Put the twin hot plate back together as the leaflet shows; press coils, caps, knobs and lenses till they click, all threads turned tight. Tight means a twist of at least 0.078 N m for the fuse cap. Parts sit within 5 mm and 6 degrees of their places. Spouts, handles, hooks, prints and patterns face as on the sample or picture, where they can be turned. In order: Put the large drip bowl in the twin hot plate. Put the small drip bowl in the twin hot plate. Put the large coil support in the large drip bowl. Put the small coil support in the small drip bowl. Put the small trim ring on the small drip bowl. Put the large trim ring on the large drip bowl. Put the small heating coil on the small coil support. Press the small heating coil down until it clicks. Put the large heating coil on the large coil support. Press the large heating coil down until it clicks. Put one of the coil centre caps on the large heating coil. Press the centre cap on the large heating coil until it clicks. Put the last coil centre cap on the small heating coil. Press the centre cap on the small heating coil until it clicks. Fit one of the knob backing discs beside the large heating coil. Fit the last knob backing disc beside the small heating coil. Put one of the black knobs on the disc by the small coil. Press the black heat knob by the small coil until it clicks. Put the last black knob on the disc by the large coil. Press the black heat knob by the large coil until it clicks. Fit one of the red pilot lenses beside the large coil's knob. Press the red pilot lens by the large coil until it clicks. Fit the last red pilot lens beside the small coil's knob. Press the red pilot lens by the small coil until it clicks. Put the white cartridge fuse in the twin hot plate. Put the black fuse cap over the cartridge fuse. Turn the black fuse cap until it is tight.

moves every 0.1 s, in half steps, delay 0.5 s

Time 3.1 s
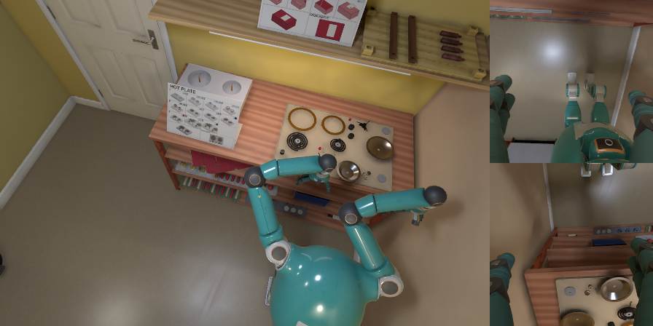C562 R677796342499600500404499526126t500425646i512574647m488574647e613773335 L590810381501600500596499473126t500575645i512426647m488426647e517767371

hold
R500494500 L500494500e502504506
R499482498e499484498 L499482498e504508513
R499468496502500499500e498468494 L499466498502500499500e505500517
R499454496e499454490 L499452498e506486513
R499442496502500499500e501448489 L499442496502500499500e509478508
R499442498e503448489 L499442498e509474504
R499450498502500499500e501452489 L499450498e508468498
R499454498e501456489 L499454498502500499500e504464493
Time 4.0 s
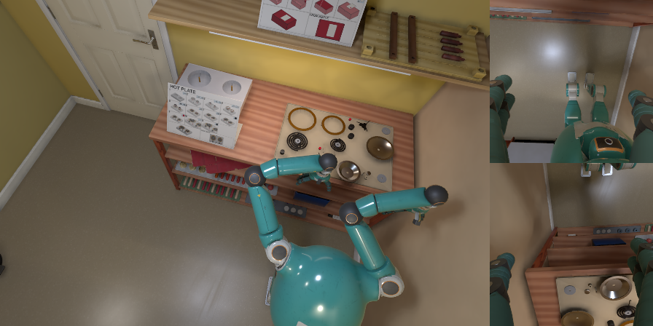C562 R677793341499600500404499526126t500425646i512574647m488574647e613771335 L590807381501600500596499473126t500575645i512426647m488426647e518768372

R499456498e501456487 L499456498e504464491
R499458498e501458487 L499458498e505466488
R499458498e499456484 L500458500e504464486
R501460502e501458481 L501462502e505466482
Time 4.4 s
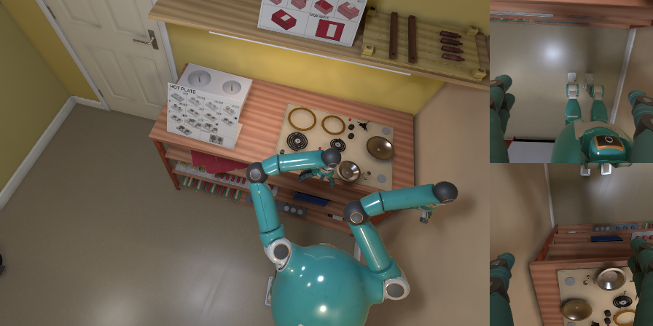C562 R677781341500600502404499526126t500425646i512574647m488574647e613760332 L590794380501600502596499473126t500575645i512426647m488426647e519764374

R501468504e503462480 L501470502498500501500e507470479
R502482508498500501500e502468479 L502484506496500501500e507478479
R503500512496500501500e504486491 L502502508496500501500e508500491
R503510510496500501500 L502512508e507514504
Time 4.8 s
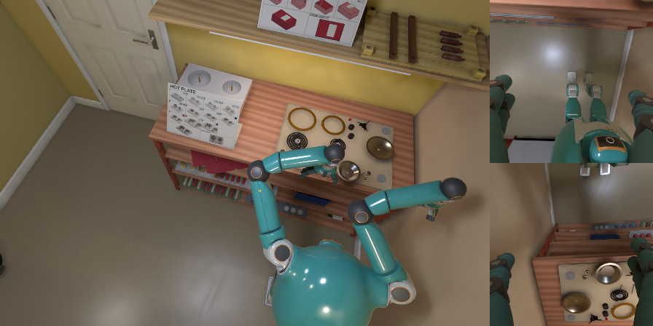C562 R677771340500600502404499526126t500425646i512574647m488574647e613751330 L590784379502600503596499472126t500575645i512426647m488426647e520756372

hold
hold
L498492494
Rt500501500i500499500m500499500 L499496496500500500500
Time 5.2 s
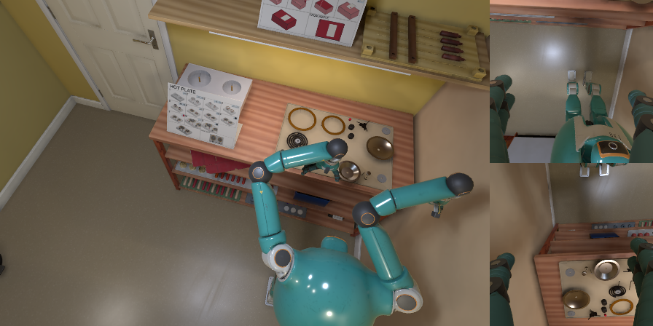C562 R677765341500600501404499526126t500425646i512574647m488574647e613742325 L590778380501600501596499472126t500575645i512426647m488426647e521749368

R502500499t500510500i500490500m500490500 L491498498500496500500e490492494
R501504504t500512500i500488500m500488500e496494495 L477500500500494500500e473482487
R501504504t500511500i500489500m500489500e495490491 L460498499500490500500e456474477
R501504502t500508499i500490499m500490499e495490491 L445496495500484500500e443470468
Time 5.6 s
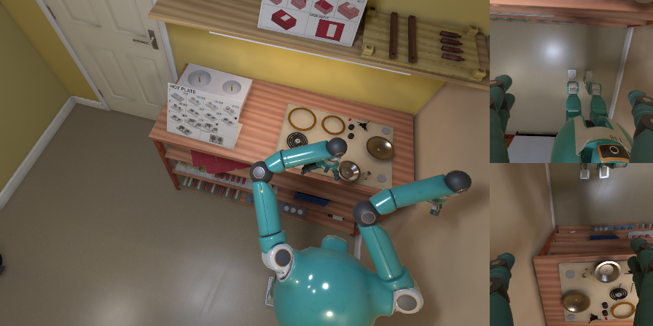C562 R677766342499600500404499526126t500425646i512574647m488574647e614742325 L590780381501600500596499473126t500575645i512426647m488426647e522751368

R501504502t500506500i500489500m500489500e495490491 L430496495502480499500e430468458
R501506504t500506500i500489500m500489500e496492493 L415498495500476500500e422486458
R502504506t500506500i500488500m500488500e498490492 L407498495500474500500e422502460
R502506506t500507500i500489500m500489500e498490492 L408500497500474500500e426508459
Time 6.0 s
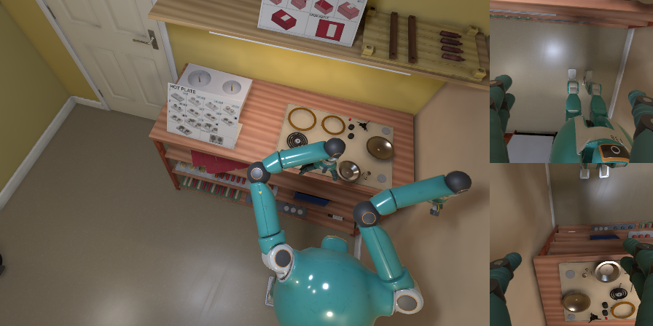C562 R678767342499600500404499526111t500435646i512563647m488563647e614742325 L587780381501600500597499476126t500575645i512426647m488426647e519750367

R501504504t500508500i500489500m500489500e495490491 L407498495500474500500
R501506502t500508500i500488500m500488500e498490492 L407498495498474501500
R501506502t500509500i500488500m500488500e498490492 L415498495500478500500
R501504504t500509500i500488500m500488500e498494494 L428498495501480502500
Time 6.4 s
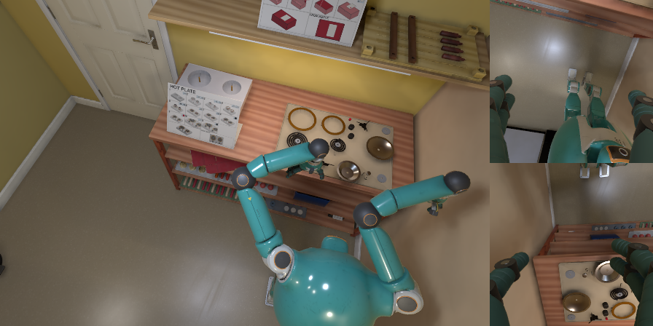C562 R678769343499600500404499526091t500443646i512551647m488551647e613740323 L571780380501600500600499492126t500575645i512426647m488426647e505745359

R502506506t500509500i500488500m500488500e498494494 L448500498501484502500
R502504506t500510500i500488500m500488500e499486490 L465498500500490500500
R501508504t500512500i500493500m500493500 L479502500498494501500
Rt500512500i500494500m500494500
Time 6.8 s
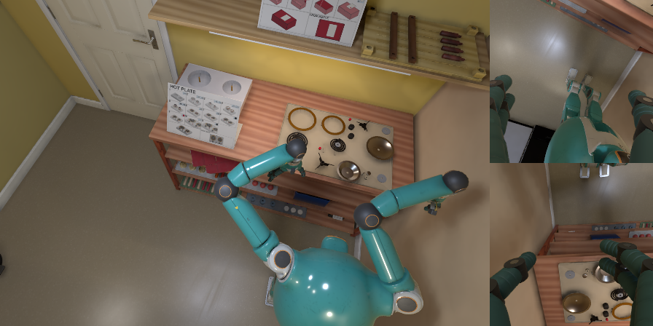C562 R678770344499600500404499527069t500452646i512538647m488538647e613738322 L551780379501600500599499511126t500575645i512426647m488426647e489747349

Rt500513500i500496500m500496500
Rt500504499i500498499m500498499
Rt500510497i500490497m500490497
Rt500503500i500499500m500499500 L500500500 B501501501
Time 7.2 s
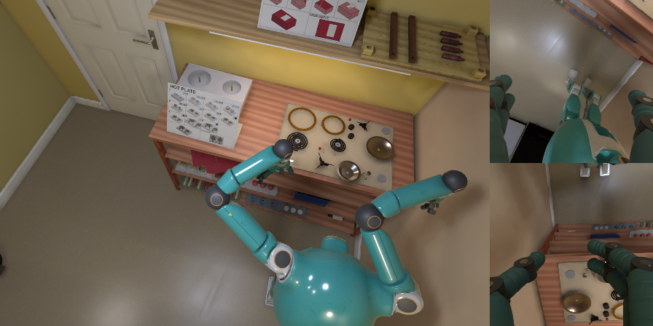C562 R678772345499600500404499526044t500463646i512524647m488524647e613736320 L541780379501600500598499521126t500575645i512426647m488426647e481748342

Rt500512497i500492498m500492498 B505505504
Rt500500501i500503501m500503501 B510511508
Rt500500501i500503501m500503501 B516517512
B521522516
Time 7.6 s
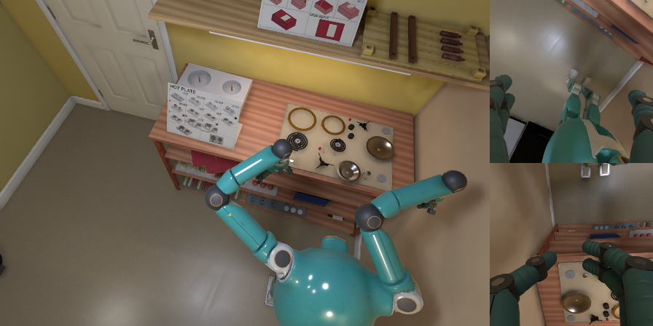C562 R678771345499600500404499527028t500475646i512520646m488520646e612736320 L540780379501600500598499522126t500575645i512426647m488426647e480749342

B525526520
B528530523
R500498500 B531533525
B533535526
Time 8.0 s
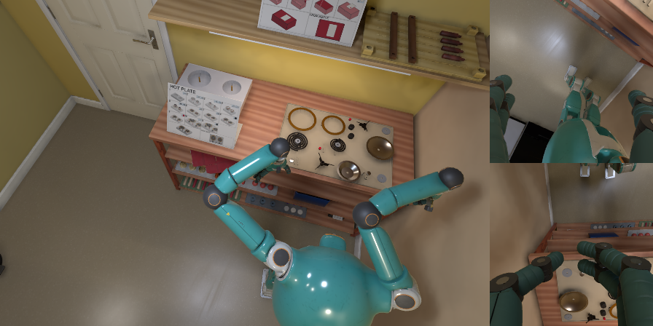C562 R675771349499600500403499525016t500482644i512515645m488515645e610736323 L537780381501600500597499523126t500575645i512426647m488426647e478749343

B534537527
B534537528
B534537528
B533535526
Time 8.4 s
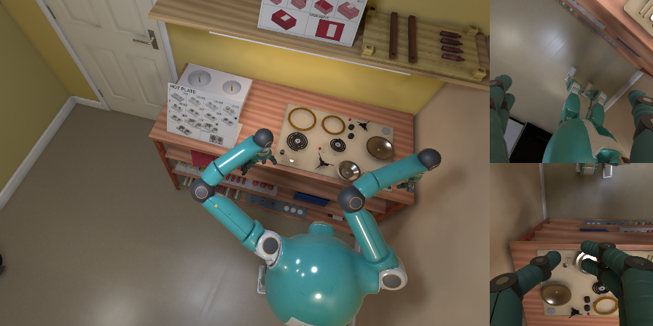C562 R661771369499600500402499519022t500480646i512519647m488519647e599736337 L521780391501600500596499529126t500575645i512426647m488426647e466749349

B531533524
B528530522
B524526520
B520521516
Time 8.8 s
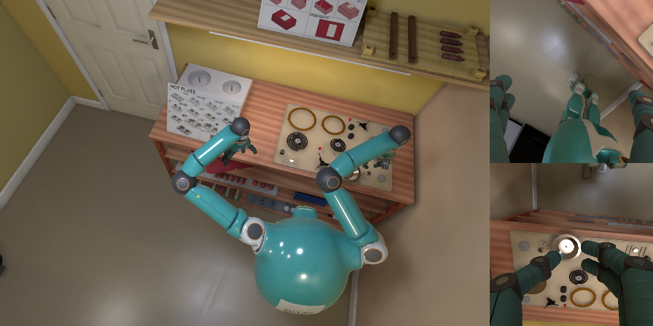C562 R641771393499600500401499511022t500480646i512519647m488519647e582736355 L499780404501600500593499537126t500575645i512426647m488426647e449749357

B515516512
B510510508
B505505504
hold
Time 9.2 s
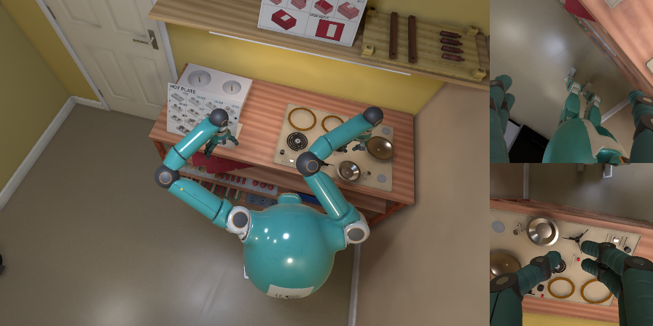C562 R622771412499600500400499503022t500480646i512519647m488519647e565736371 L479780413501600500590499544126t500575645i512426647m488426647e432749362

hold
hold
hold
hold
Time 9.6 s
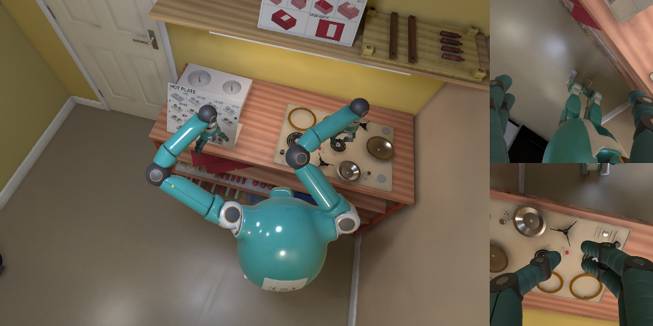C562 R612771420500600500400500500022t500480646i512519647m488519647e556736378 L470780417501600500588499547126t500575645i512426647m488426647e423749365

hold
hold
R504500498
R508500500500502498500
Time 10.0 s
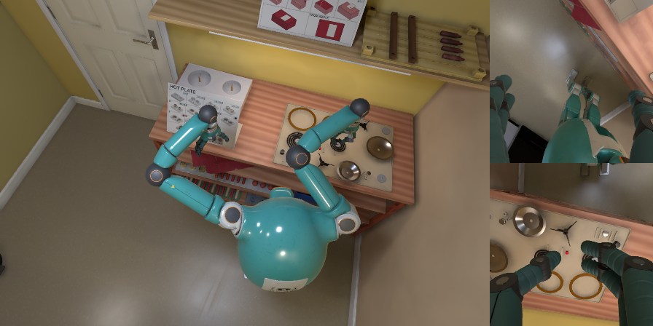C562 R613771420499600500400499500022t500480646i512519647m488519647e556736379 L471780416501600500588499547126t500575645i512426647m488426647e423749365

R514502500500504498500
R516502498500504498500e506508514
R520502496500504498500e506510516
R524502496500506496500e506514518
R528500496502506496500e508512518
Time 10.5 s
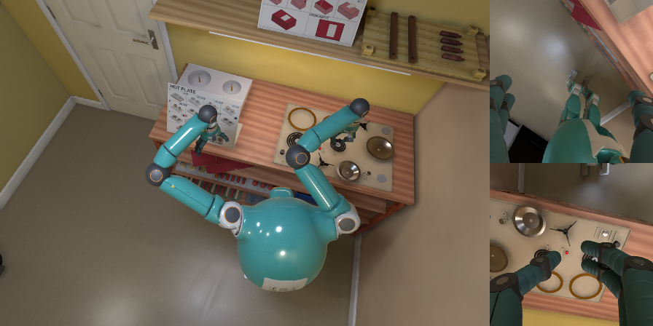C562 R613771420499600500400499500022t500480646i512519647m488519647e556735379 L471780416501600500588499547126t500575645i512426647m488426647e423749365

R530500494502508494500e508510516
R532506494500508494500e510518524
R536502492500508494500e512520526
R538500492500510492500e514520526
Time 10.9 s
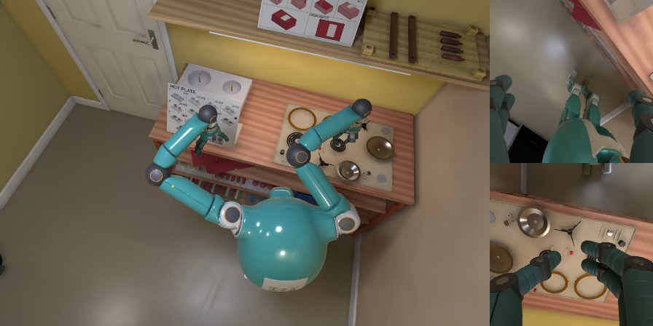C562 R616772420501600500400501503022t500480646i512519647m488519647e557737381 L471780416501600500588499547126t500575645i512426647m488426647e423749365

R540500488500510490500e514524528
R542500486500510490500e516526530
R544500484500510488500e516528530
R544498482500512486500e518530530
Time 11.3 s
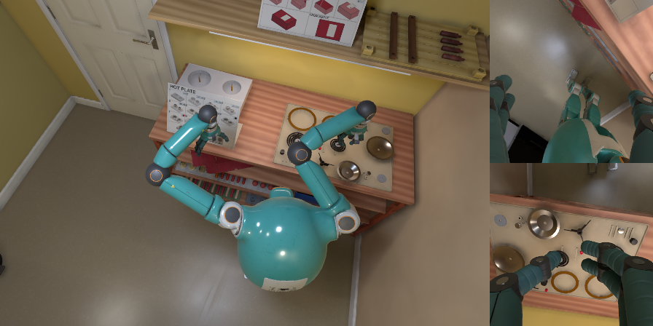C562 R623772418505600501400505509022t500480646i512519647m488519647e559740385 L471780416501600500588499547126t500575645i512426647m488426647e423749365

R544496480498512486500e520534532
R544494478498512484500e522536532
R542494478498510482500e522542532
R540492476496510480500e522546530
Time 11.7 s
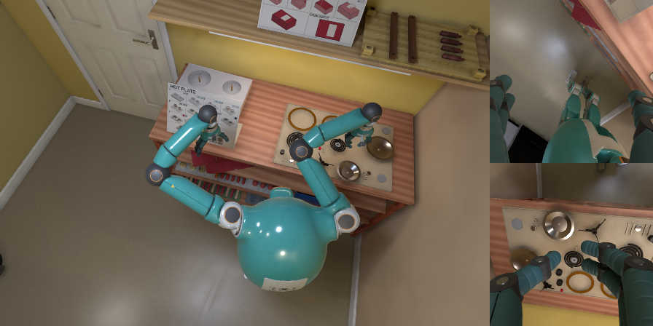C562 R632772416511599500402511516022t500480646i512519647m488519647e562745391 L471780416501600500588499547126t500575645i512426647m488426647e423749365

R538490474496510478500e524548530
R536488472496510476500e526552530
R532486472494510474500e528556530
R528482474492508472500e528558526
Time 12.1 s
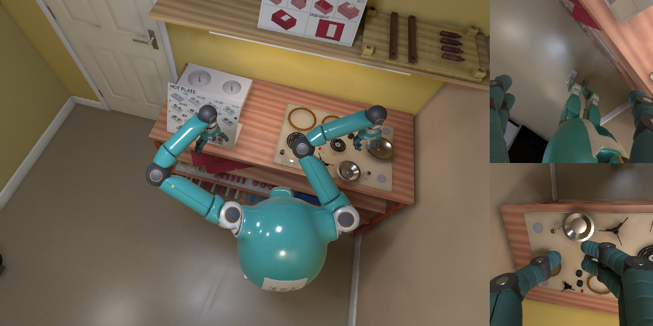C562 R642771412522598498405521524022t500480646i512519647m488519647e567751398 L471780416501600500588499547126t500575645i512426647m488426647e423749365

R522480474490506472500e530562524
R516478476490506470500e532566520
R510478478488506468500e532570516
R504478480486504466500e532574514
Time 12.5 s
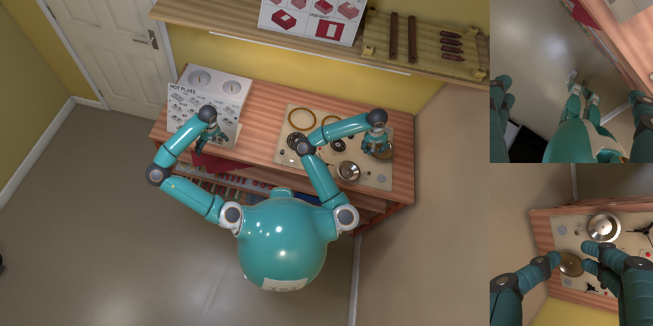C562 R651769406537593494412537530022t500480646i512519647m488519647e572762405 L471780416501600500588499547126t500575645i512426647m488426647e423749365

R496478484484502464500e534576510
R488476488482502462500e536578506
R480474490480502462500e536578500
R472472494478506458500e538578496
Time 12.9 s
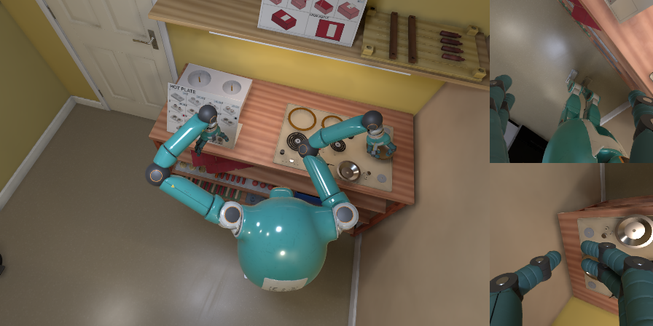C562 R657764400555582486424556532022t500480646i512519647m488519647e579775410 L470780416501600500588499547126t500575645i512426647m488426647e423749365

R460468496478512452500e538578490
R446464499475518446500e538578486
R428460501477524440500e540574482
R406456507479530430500e542570480
